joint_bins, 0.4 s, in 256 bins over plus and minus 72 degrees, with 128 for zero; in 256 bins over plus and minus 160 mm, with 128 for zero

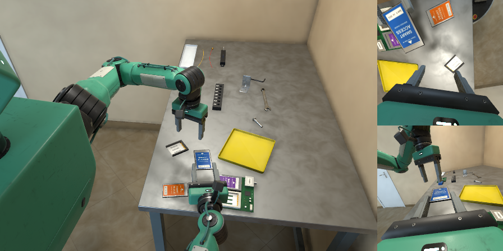R joints 50 0 -80 87 -53 26 -75, 394 332 118, -28 96 -2, 96 28 -3, 53. L joints -38 68 47 136 83 -106 103, 318 469 135, 0 -2 -100, -96 29 -1, 76. Torso joints 615. Camera 484 -271 828, -17 73 -66, 98 22 -1

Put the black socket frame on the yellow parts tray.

128 128 128 128 128 128 128 100 112 109 137 127 113 133 66 176 128
